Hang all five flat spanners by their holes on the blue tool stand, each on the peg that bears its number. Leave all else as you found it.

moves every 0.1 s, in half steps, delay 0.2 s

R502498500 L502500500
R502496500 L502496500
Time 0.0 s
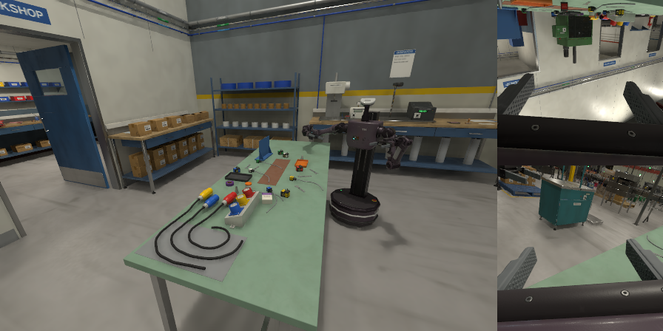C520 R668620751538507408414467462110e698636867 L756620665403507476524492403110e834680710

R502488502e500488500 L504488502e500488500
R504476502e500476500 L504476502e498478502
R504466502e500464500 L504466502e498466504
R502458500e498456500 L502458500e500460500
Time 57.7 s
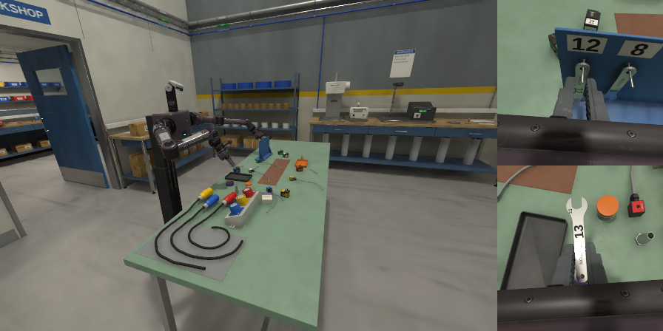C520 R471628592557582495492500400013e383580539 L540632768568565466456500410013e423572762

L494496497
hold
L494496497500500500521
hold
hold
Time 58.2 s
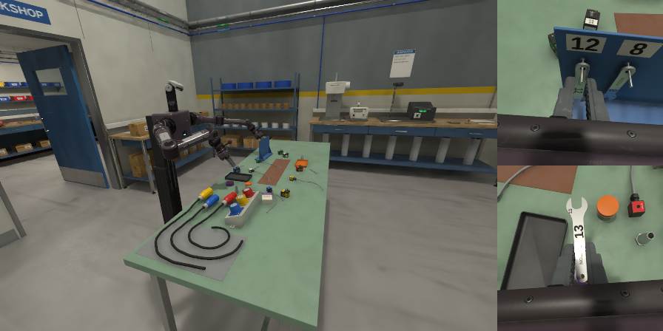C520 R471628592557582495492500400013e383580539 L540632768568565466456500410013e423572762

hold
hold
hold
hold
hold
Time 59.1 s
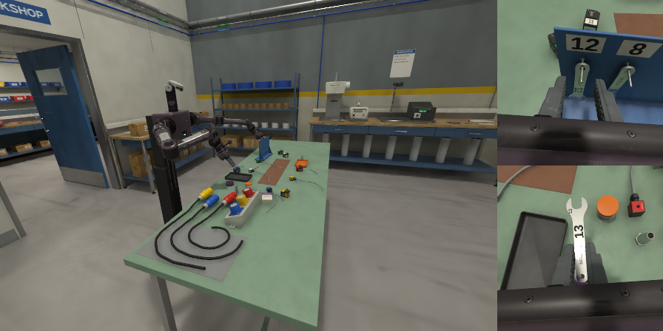C520 R471628592557582495492500400013e383580539 L540632769568565466456500410034e421572764

L445492510502502500508
L426488500506506497500
L413484480521520492500
L408484454542540483500
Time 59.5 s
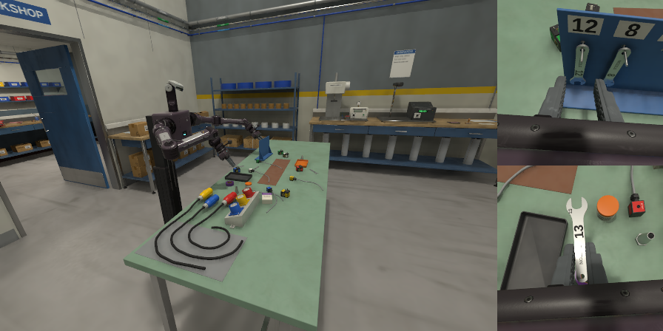C520 R471628592557582495492500400013e383580539 L528631771568565466454502411034e407572775

L412488432558554479500
L422492420564560479500
L432494417564564479500
L438494417564566479500
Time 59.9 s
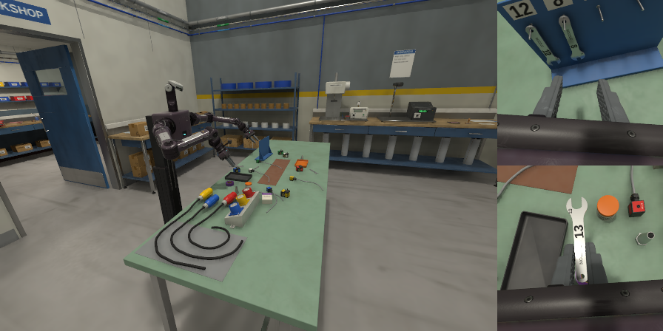C520 R470627592557582495492500400013e383580539 L511628761566568469433536435042e390563784

L438496417564566479500
L440498414562568479500
L444496412562570481500
L448496411562570481500
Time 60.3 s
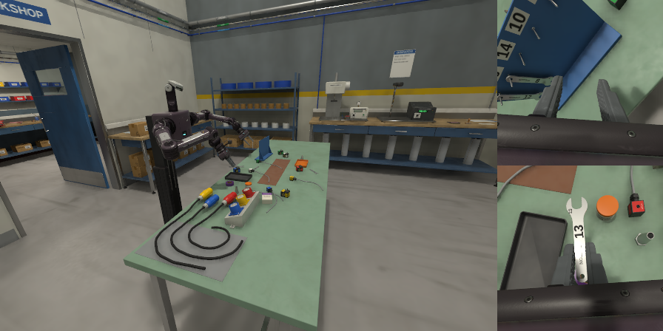C520 R471628592557582495492500400013e383580539 L498628743563572471424565499042e384558786

L449496409560570481500
L449498409560570481500
L452496411558572483500
L451496409556574483500
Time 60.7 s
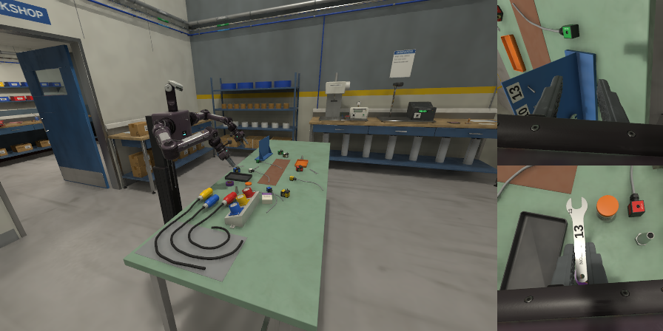C520 R471628592557582495492500400013e383580539 L487627724559577474451559564042e387560785

L451498409556574483500
L453498409557574485500
L453498407551568486500
L455498407541558489500e585532448
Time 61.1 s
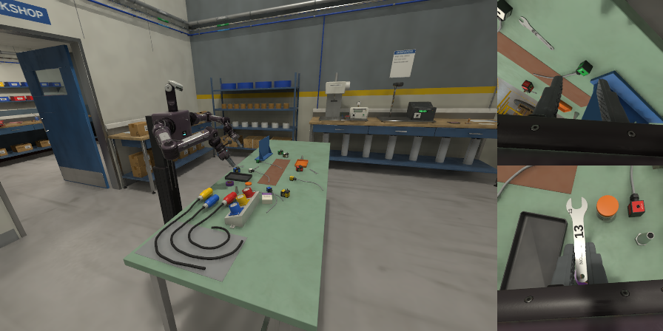C520 R471628592557582495492500400013e383580539 L477627704555580477504525597042e398568781

L460498418529540493500e580522444
L471496441514520496500
L480498464504506500500
L488498487
